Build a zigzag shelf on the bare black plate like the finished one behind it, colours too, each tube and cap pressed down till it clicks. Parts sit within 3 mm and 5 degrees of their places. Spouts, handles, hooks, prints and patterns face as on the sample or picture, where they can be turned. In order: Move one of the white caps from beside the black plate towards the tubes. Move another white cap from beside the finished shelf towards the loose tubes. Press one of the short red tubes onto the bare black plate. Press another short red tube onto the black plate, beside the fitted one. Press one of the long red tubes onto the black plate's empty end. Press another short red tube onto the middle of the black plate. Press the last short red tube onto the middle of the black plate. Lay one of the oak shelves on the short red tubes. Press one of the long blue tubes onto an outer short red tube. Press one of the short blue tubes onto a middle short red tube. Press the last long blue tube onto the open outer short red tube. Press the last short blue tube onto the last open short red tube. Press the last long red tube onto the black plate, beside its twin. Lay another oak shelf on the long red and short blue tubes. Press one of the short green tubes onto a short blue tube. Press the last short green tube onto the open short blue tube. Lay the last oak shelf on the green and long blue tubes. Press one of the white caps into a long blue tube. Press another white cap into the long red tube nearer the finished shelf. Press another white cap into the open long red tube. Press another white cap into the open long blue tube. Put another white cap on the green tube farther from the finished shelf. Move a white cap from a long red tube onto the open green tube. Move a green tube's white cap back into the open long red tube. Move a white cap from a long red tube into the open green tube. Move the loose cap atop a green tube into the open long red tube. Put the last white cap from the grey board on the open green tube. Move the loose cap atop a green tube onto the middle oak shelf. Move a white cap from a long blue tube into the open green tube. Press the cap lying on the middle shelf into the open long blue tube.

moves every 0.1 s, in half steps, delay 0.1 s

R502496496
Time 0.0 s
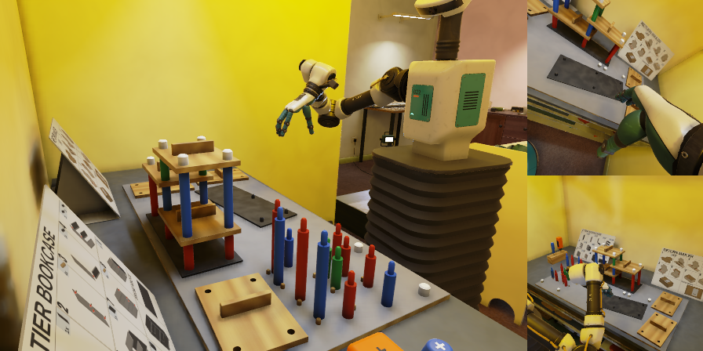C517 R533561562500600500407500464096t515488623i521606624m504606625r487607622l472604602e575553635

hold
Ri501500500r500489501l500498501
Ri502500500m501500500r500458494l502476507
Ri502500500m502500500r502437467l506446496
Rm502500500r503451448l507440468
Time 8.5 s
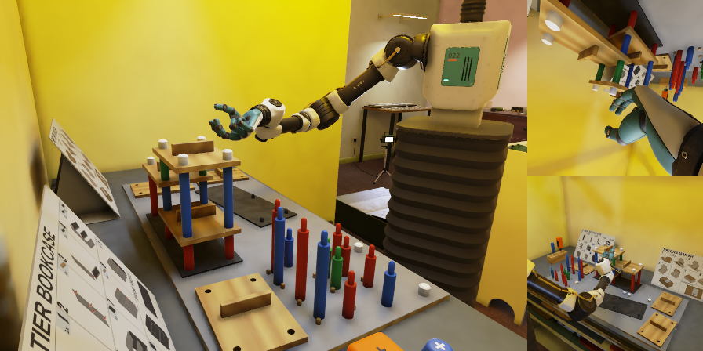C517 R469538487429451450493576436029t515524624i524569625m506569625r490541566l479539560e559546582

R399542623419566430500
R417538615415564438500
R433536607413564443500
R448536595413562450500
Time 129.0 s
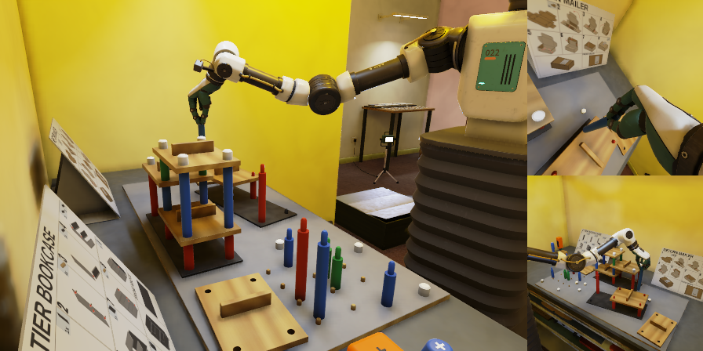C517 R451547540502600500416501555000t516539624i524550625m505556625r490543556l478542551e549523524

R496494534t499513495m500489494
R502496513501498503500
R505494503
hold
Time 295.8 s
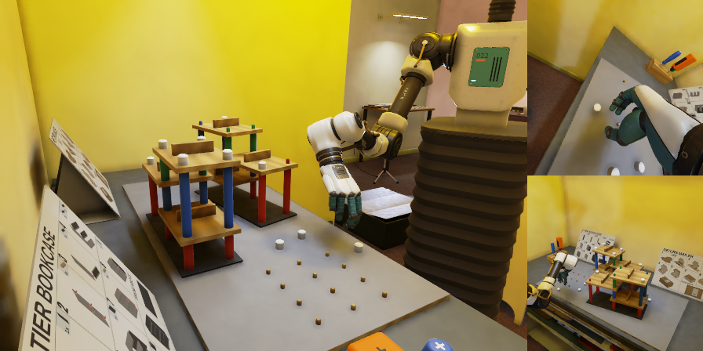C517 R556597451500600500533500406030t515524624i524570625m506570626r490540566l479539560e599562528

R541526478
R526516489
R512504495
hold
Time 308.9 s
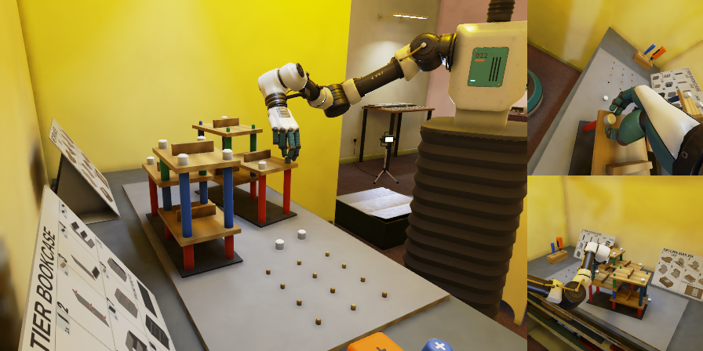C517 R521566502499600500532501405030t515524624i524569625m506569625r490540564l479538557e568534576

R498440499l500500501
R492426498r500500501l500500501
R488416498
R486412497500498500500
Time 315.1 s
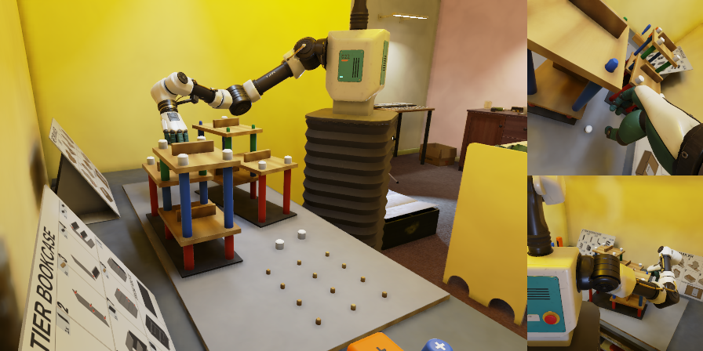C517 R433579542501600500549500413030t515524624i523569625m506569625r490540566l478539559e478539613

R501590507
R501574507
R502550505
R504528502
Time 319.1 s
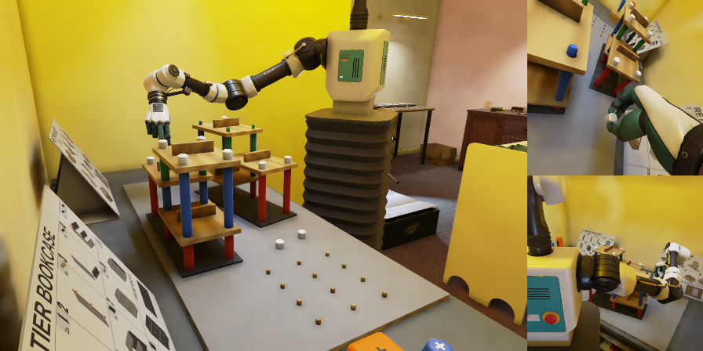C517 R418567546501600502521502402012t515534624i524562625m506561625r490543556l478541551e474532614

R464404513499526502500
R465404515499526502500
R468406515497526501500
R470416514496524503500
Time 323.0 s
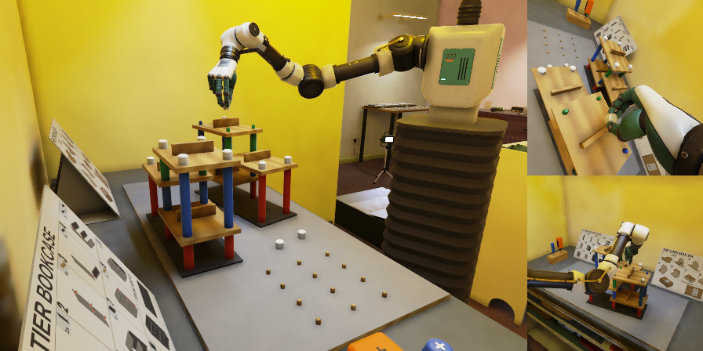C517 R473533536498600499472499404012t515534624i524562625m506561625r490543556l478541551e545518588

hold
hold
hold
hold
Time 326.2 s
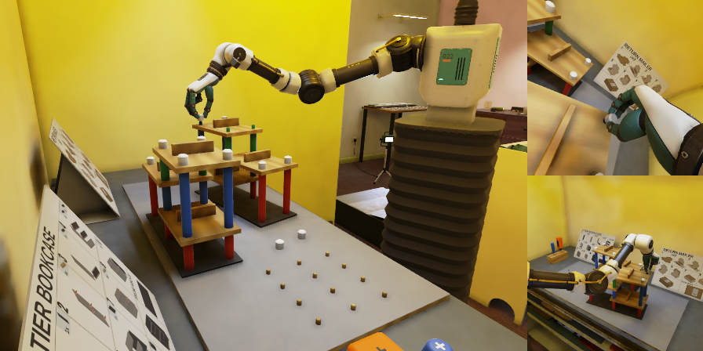C517 R450545549498600501412498452012t515534624i523561625m506561624r490543556l478541551e546522581

R504512502
hold
hold
hold
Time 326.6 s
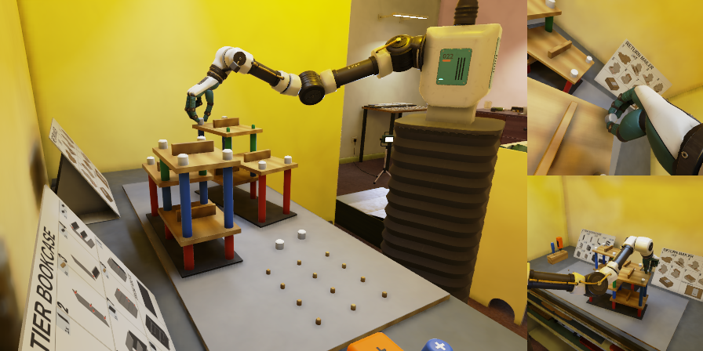C517 R450547549498600501412498452012t515534624i523561625m506561624r490543556l478541551e546523582

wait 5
Rt501511497i499493498m500495498
R504498500t500499500i500499500m500499500
Rt500498500i500502500m500502500
R504496500t500497500i500504500m500504500
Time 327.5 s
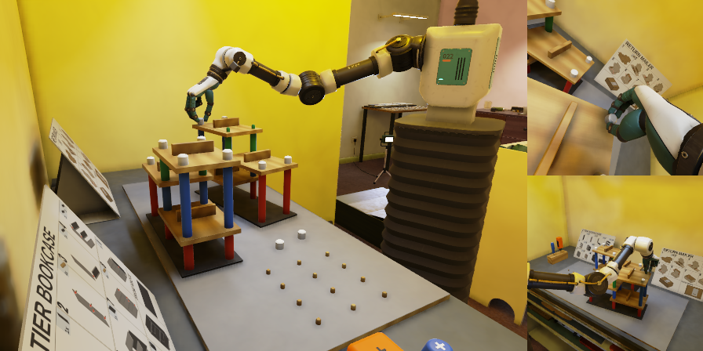C517 R450547549498600501412498452015t515531624i524562625m506561625r490543556l478541551e546523582

R504484502499500497500
R502474501497500496500t500501500i500497500m501496500r501497510l501498508
R504476500t500501500i500497500m500496500
R508486502i500497500m500496500r500498508
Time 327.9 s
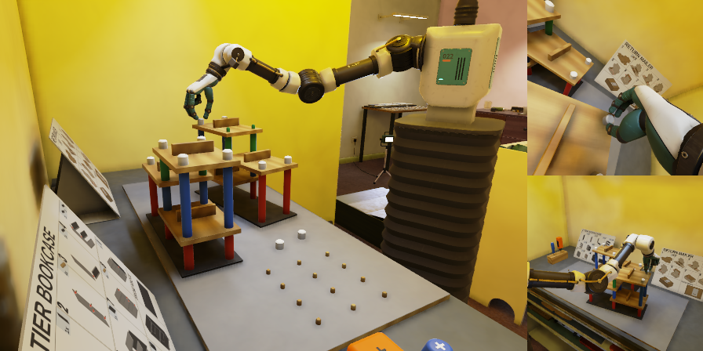C517 R450545549500600499412499452017t515530624i524563625m506562625r490541561l479540556e545521580

Ri500497500m500496500
Ri500497500
Ri500496500m500496500
Ri500496500m500496500
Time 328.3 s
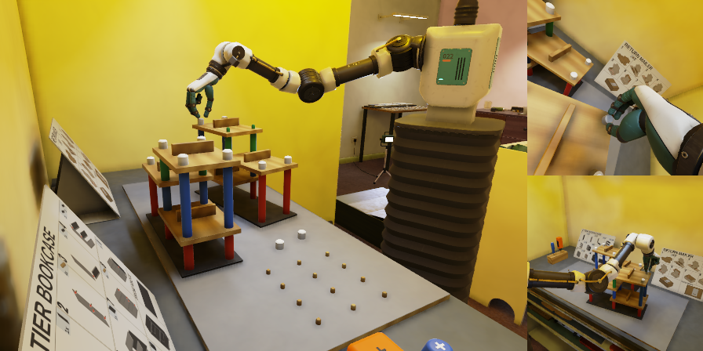C517 R450544550500600500412499452012t515530624i524559625m506557625r490540566l479539559e545521581

R504500500i500496500m500496500
R506506501i500496500m500496500
R506516501i500496500m500496500
R506524501t500501500i500499500m500501501
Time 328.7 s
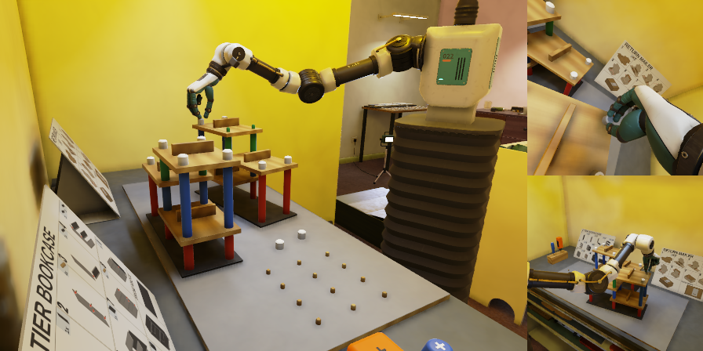C517 R450545550499600499412499452007t515531624i524555625m506551624r490540566l479539559e545521581

R506530501t501508498i499498499m500501500r500500499
R505534503i499499499m500501501r500501498l500500499
R505534503l500500498
Rr500500498
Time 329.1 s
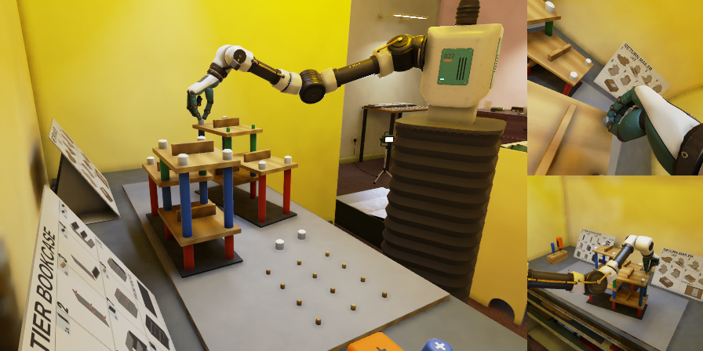C517 R450546549497600499413497452002t515535623i523554625m506549621r490540565l479540559e546522582

hold
Rt500503499m500500502
R507516504t500501500i500499500m500500501
R507502504t500499500i500501500m500501500r500500501
R504492502t500496500i500503500m500503500
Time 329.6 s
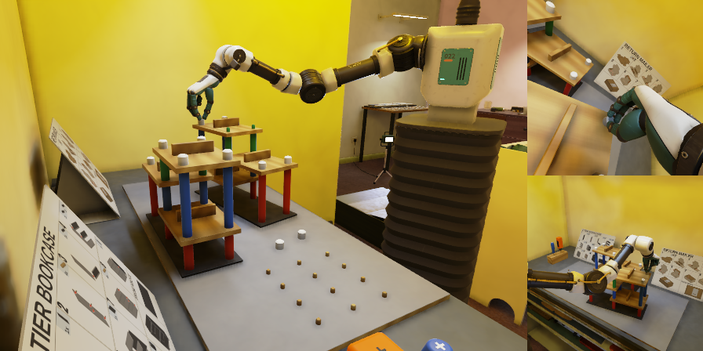C517 R450546549498600499413498451002t515535623i524555625m506549621r490540563l479539557e546522581

R503486499t500494500i500504499m500506500
Rt500494501i500511500m500512503r500500501l500500501
Rm500512503r500500502l500500502
Ri500506501m500509503
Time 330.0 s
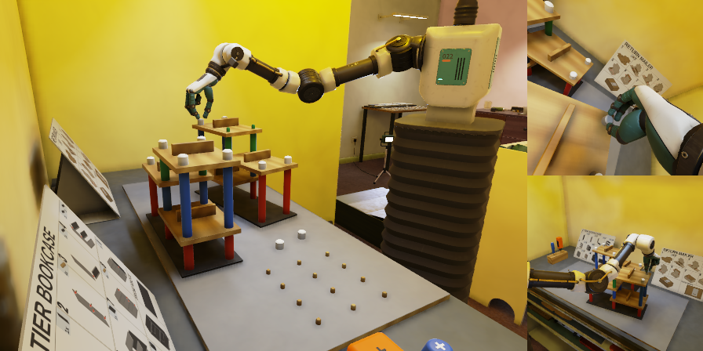C517 R450545550500600499412500452013t515530623i524560625m506556622r490540564l478539558e545521580

R504496500
R502504501m500503501
R504508502
R504504500
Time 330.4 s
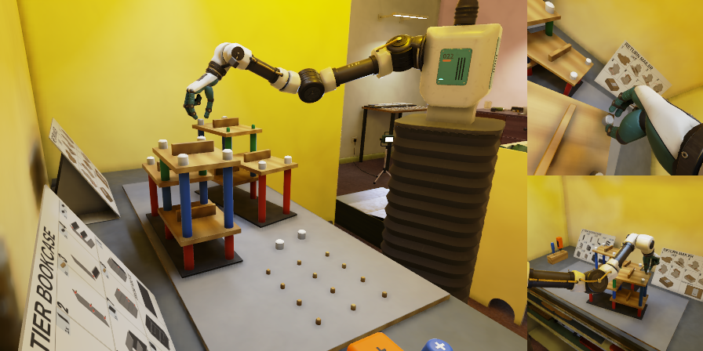C517 R450545549500600500412499452023t515528624i524566626m506565625r490540566l478539559e545521580

R504498500
hold
hold
R506504501
R506512501t500505500i500494500m500496500
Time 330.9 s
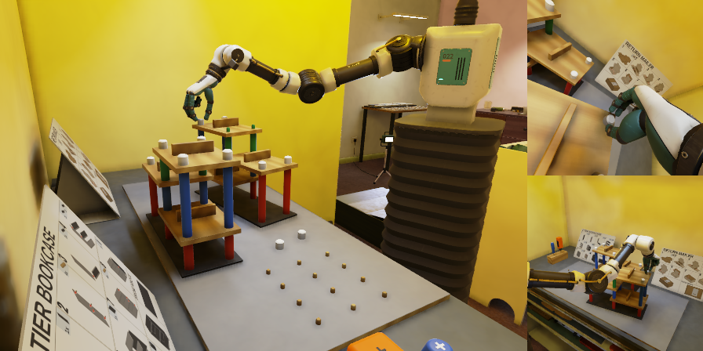C517 R450546549500600500412499452024t515528624i524566626m506566625r490540566l478539559e545521580

R504510502
Rt500505500i500494500m500495500
R504498500t500499500i500499500m500495500
Rt500501499i500498499m500498500
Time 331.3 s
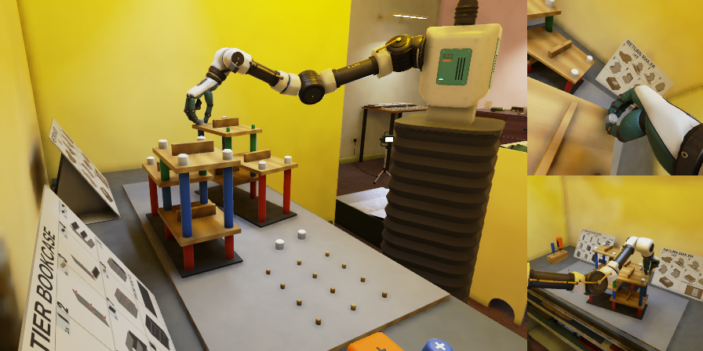C517 R450548550500600499412499452016t515531625i524562626m506562625r490540566l478539559e546522581

Rt501513496i499492498m500496498r500500499l501500499
Rt502524492i498488496m500492496r500500497l501500497
Rt503524492i498488496m500491496
R504494500t503523492i497488496m500491496r500500497l501500497
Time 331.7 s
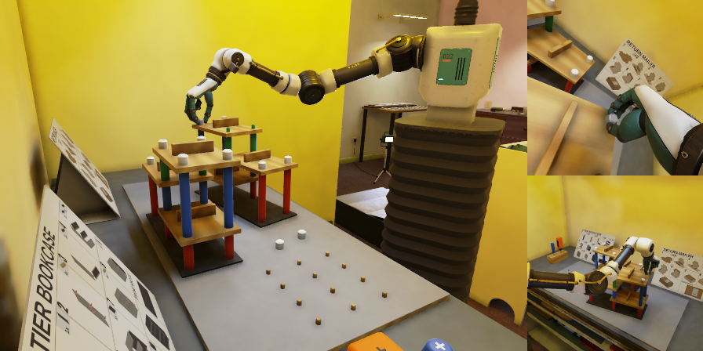C517 R450549549500600500412499452012t515532624i524560626m506560625r490540565l479539558e546522581

R504492500r500500497
R504490500t502522492l500500498
Rt502521492m499492496r500500497l500500498
R504490500t503522492i498487495m499491496l500500498
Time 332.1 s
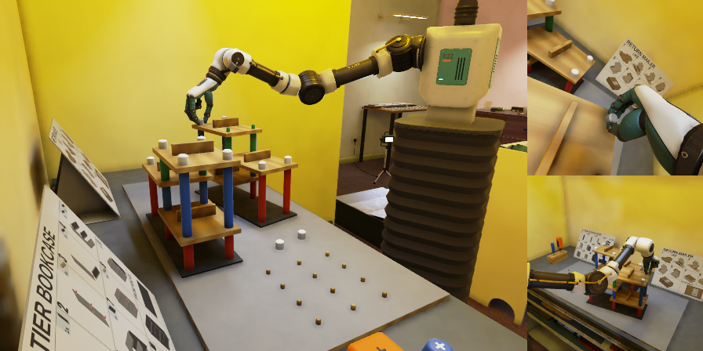C517 R450549549500600500412500452012t515533624i524560626m506560625r490540561l479540555e546522581

Rt503524491i498486495r500501497l500501498
Rt504526489i498486494m500490495l500501498
Rt503519493i498490496m500493496
R506494501t501507498i499497499m500498499r500499501l500499501
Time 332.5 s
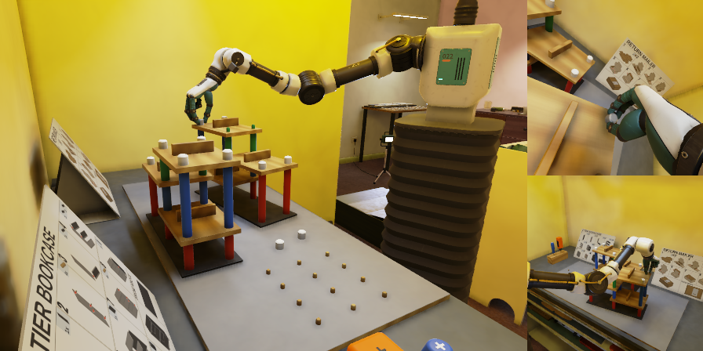C517 R450549549500600500412500452011t515533624i525559625m506559624r490541557l479541552e546522581

R506496501t500499500i499501500m500501500
Rt500497500i500503500m500503500
Rt500495500i500505500m500505500
R504496500t500492500i500509500m500509500r500500503l500500503
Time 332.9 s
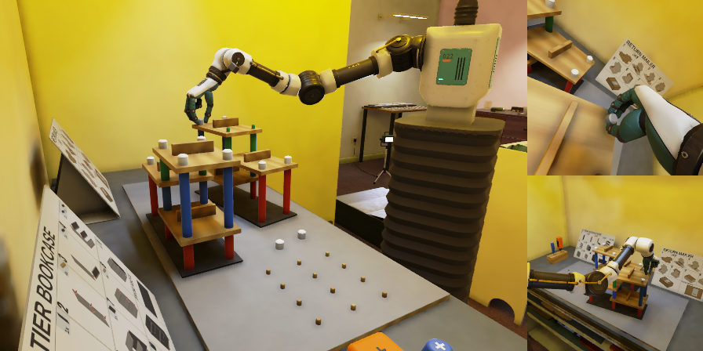C517 R450548549499600499412499452017t515530624i524562626m506562625r490540559l478539553e546522581

R504494500t500494500i499507500m500507501
R504486502t500497500r500500503
R506474501i499500500m501501500r500500502l501500502
R510458494i500499500r500500502
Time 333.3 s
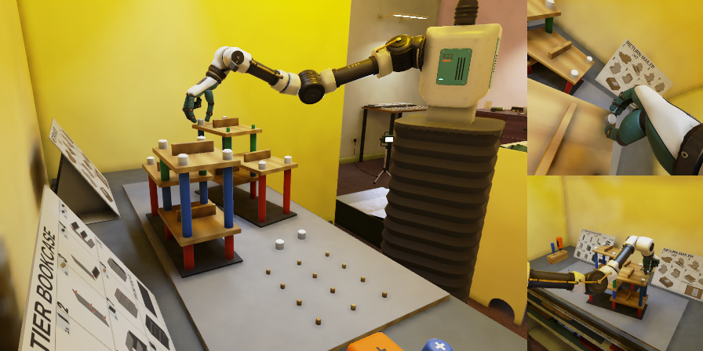C517 R450547549500600500412500452031t515524624i523570626m506569625r491540562l478539556e546522580

R516448482501498498500r500500502l500500502
R534456457501496498500r500500502l500500502
R550470431503494499500
R562488417503494499500r500501502l500500501
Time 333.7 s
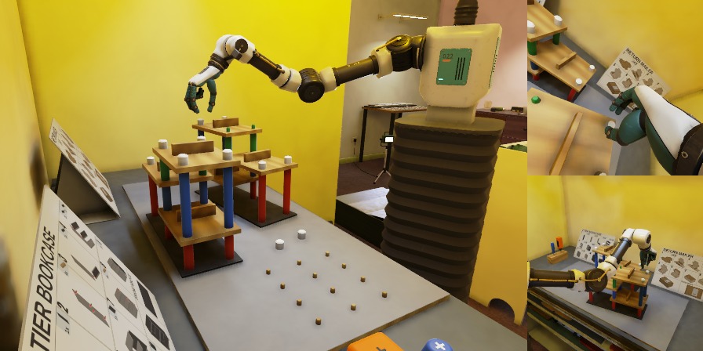C517 R454538543500600500413500450030t515524624i524569626m507570625r491539565l479539558e545520578

R566500413501494498500
R569512412501494498500
R571518413501492498500
R571520416500492500500
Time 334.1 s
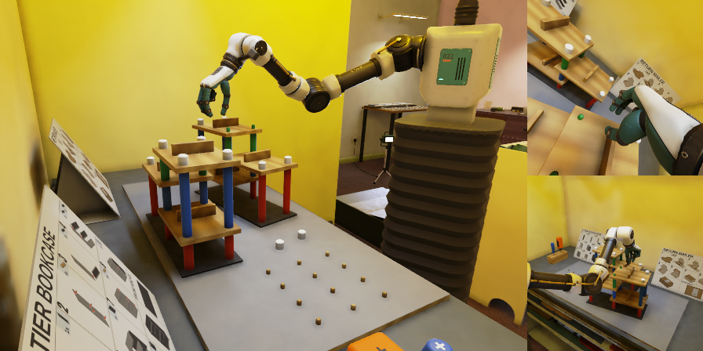C517 R468540525501600502416502446030t515524624i524569626m507570625r491540566l478539559e548528572

R572524418499492502500
R571530420499494502500
R571532420498494499500
R571536420498492499500
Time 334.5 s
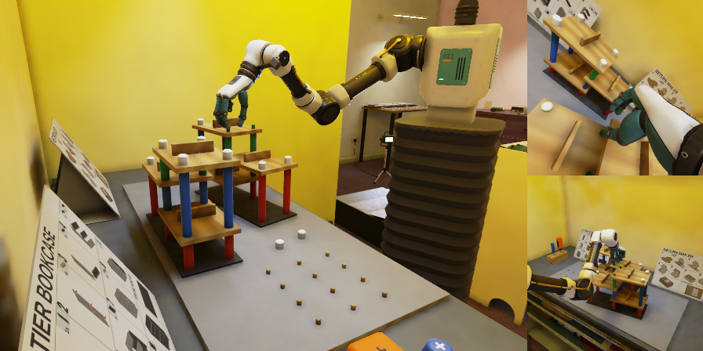C517 R483546507500600501419501442030t515524624i524569626m507570625r491540566l478539559e555539563

R570538422497492501500
R569542424499494502500
R570542426499494502500
R571548429500494500500
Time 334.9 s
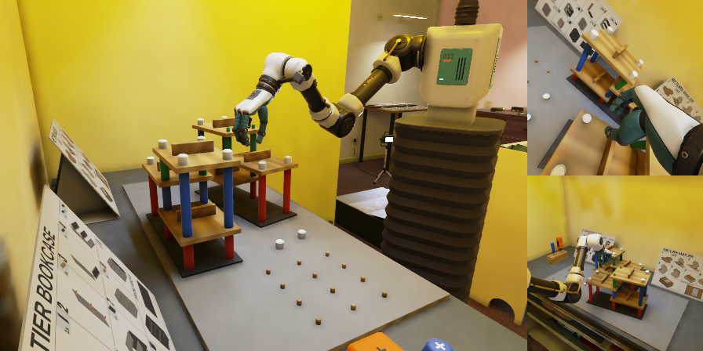C517 R497555490499600500422500438030t515524624i524569626m507570625r491540566l478539559e566548551

R568556434498494499500
R566564440497494501500
R564572448499494502500
R560580455502494501500
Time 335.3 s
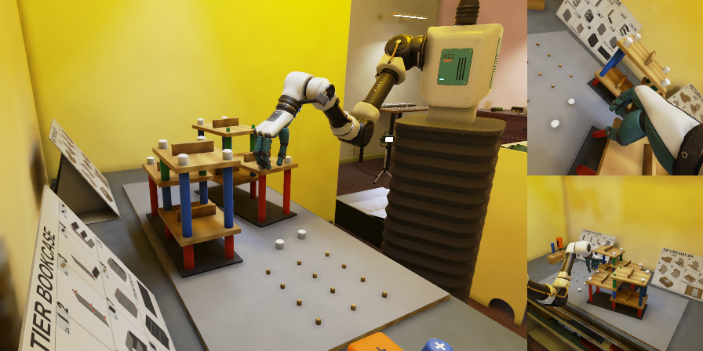C517 R511568477499600499424499435030t515524624i524569626m507570625r491540566l478539559e580555542

R556586462
R552590469500496500500
R551592472
R545584479500496500500
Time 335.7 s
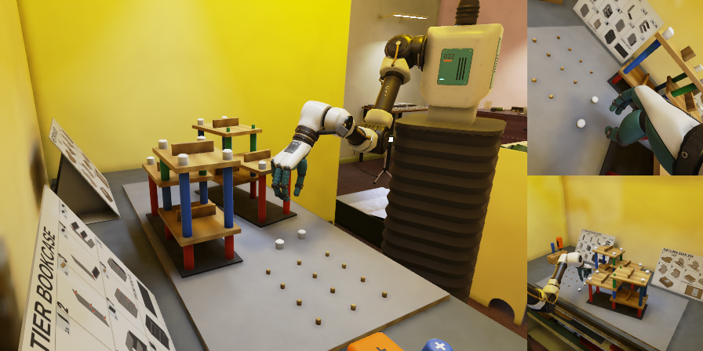C517 R523588469499600500427500432030t515524624i524569626m507570625r491540566l478539559e593561539

R539572482
R527550487498498499500
R517528493
R508510497
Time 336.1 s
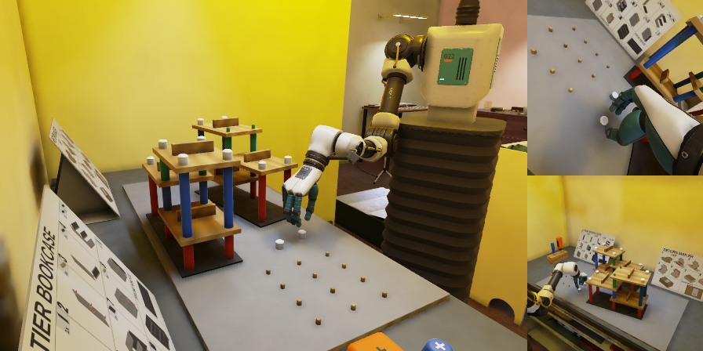C517 R529602465500600500428500431030t515524624i524569626m507570625r491540566l478539559e601564539

R504502500
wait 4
R500496500
hold
hold
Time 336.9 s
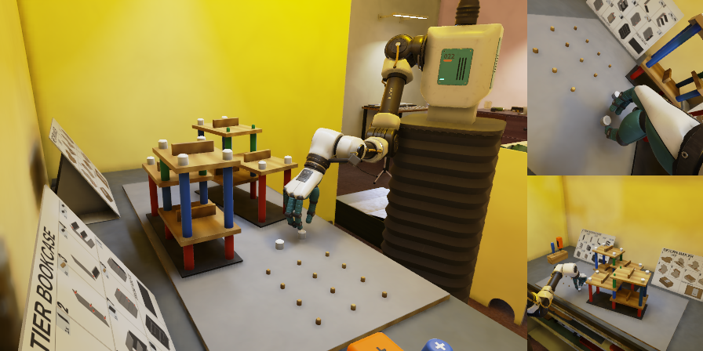C517 R530603465500600499428500431030t515524624i524569626m507570625r491540566l478539559e602564539

hold
R502504501
R502512501502500501500
R502520501
R503522499t500505500i500494500m500496500
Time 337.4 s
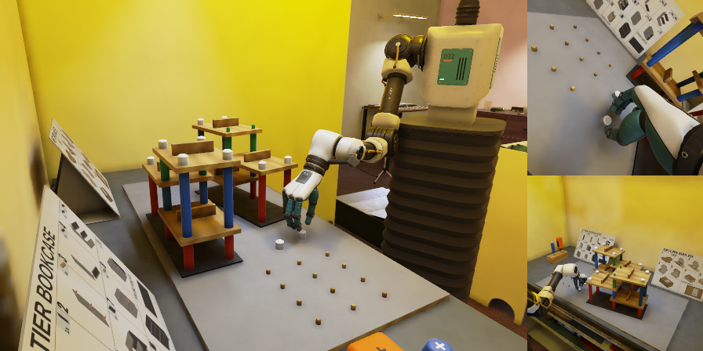C517 R529605465500600500428500431030t515524624i524569626m507570625r491540566l478539559e602564539

R503518499
R502514501t500505500i500494500m500496500
R502506501t500504500i500494500m500496500
Rt500504500i500494500m500496500
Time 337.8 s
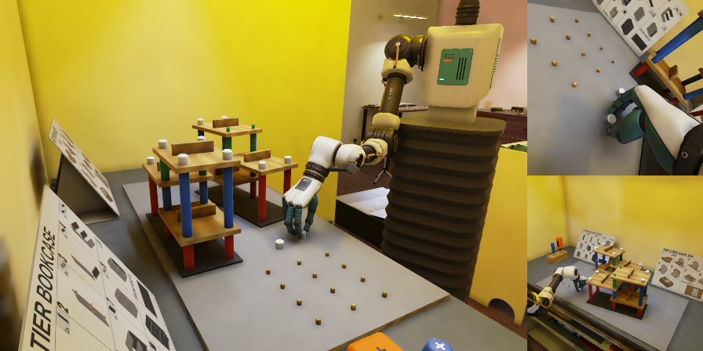C517 R529609465500600500428500431021t515528624i524563626m507566625r491540566l478539559e602564539

Rt500499500i500498499m500496500
Rm500495500
Rm500495500
Rm500495500
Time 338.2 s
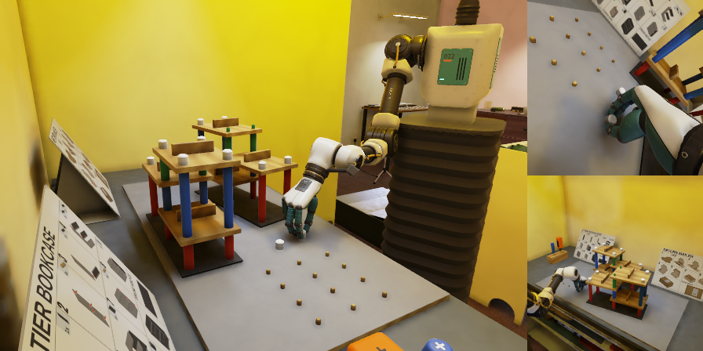C517 R529610465500600500428500431017t514528625i524560625m507561625r491540566l478539559e602564539

Rt501507499i500498500m500499499
Rt501514497i499495499m499497498r499500497l501500498
hold
Rt501514496i499494498m499494497r500500497l501501497
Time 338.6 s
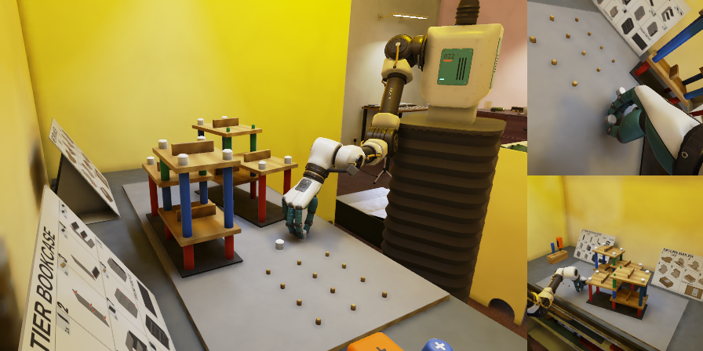C517 R529610465500600500428500431014t515530624i524560625m506559625r490540565l479539559e602564539

Rt502516495i498492497m500493497r500500497
Rt502517495i498491497l501500498
R502494501m500493497r500500497l500500498
R502486501t501516495l500500498
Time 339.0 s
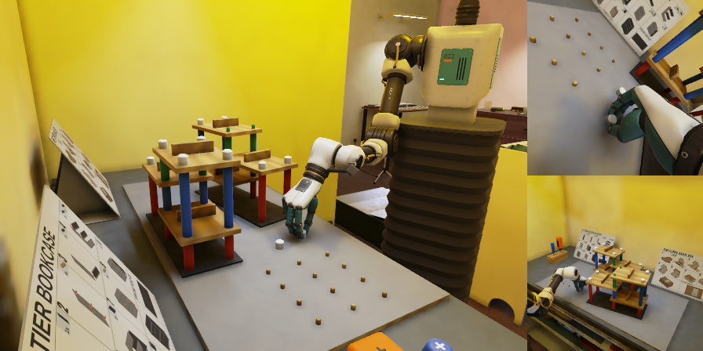C517 R529610465500600500428500431013t515531624i523560625m506559625r490540562l479540556e602564539

R502476501r500501497l500500498
R502458501
R500442504r500501497l500501498
R496424516500504500500
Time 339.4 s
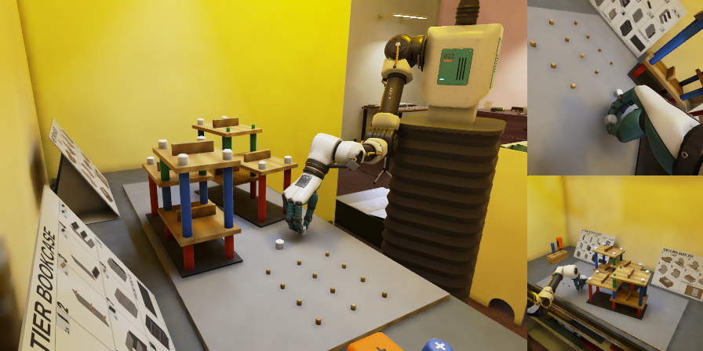C517 R529605465500600500428500431013t514531624i523560625m506559625r490541559l479540553e601564539

R490410528500508500500
R484404539500512500500t502517494i499490496m500492496r499501499l500501499
R480404546501514498500t502520493i498489496m500491496
R478406551501516498500t502522492i498488495m500490495r500502499
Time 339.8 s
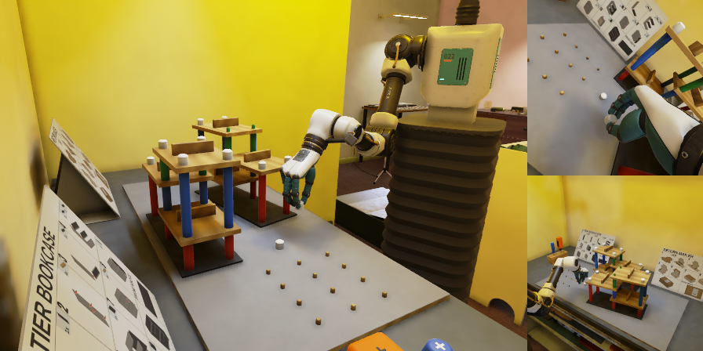C517 R527588470500600500424500435013t514531624i524560625m506559625r490542556l478541551e599564540

R477410556498516499500t502523491
R475416561498516499500i498488495
R471420568500518500500t502520493i498490496m499491496
R465430574500520500500t502517495i498491497m499492497
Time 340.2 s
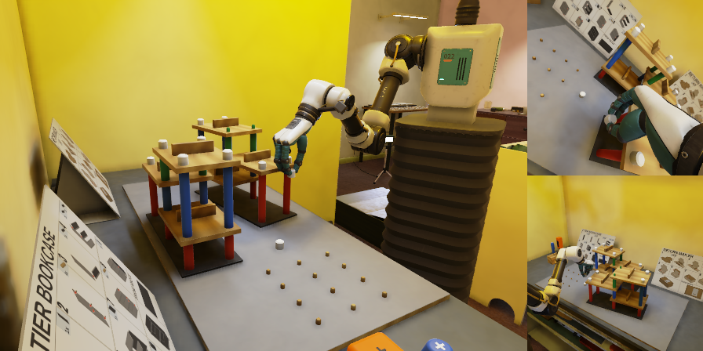C517 R521570482500600499417500444012t514532624i524559625m507559625r490543556l478542551e590562544

R464442578500518500500t502519494i498490497m499491496
R461448583501518498500t502517494m499492496
R459452587501520498500t502515495i498491497m500493497
R458454589500522500500m500493497
